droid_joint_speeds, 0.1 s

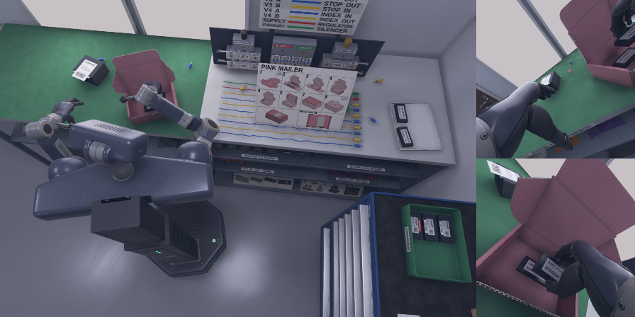R joints 6 54 -48 99 15 -102 43, 524 -12 952, 8 0 -100, 99 9 8, 41, tips 15 20 124, 21 76 126, 3 75 125, -12 74 122, -28 72 109. L joints 49 34 -15 122 44 -104 -13, 448 310 989, 26 -6 -96, -94 20 -26, 96, tips 14 12 123, 21 -106 124, 4 -106 125, -12 -107 122, -28 -103 103. Torso joints 521. Base. Camera -329 -319 2140, 38 -4 -92, -13 -99 -1

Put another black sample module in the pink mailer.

[-0.13, -0.11, -0.03, -0.42, 0.02, 0.38, -0.05, 0.73, 0.000, 0.000, 0.000, 0.000, 0.000, 0.000, 0.000, 0.000, 0.000, 0.000, 0.000, 0.000, 0.000, 0.000, 0.000, 0.00, 0.00, 0.00, 0.01, 0.00, 0.00, 0.00, 0.00, 0.000, 0.000, 0.000, 0.000, 0.000, 0.000, 0.000, 0.000, 0.000, 0.000, 0.000, 0.000, 0.000, 0.000, 0.000, 0.001, 0.000, 0.000, 0.00]
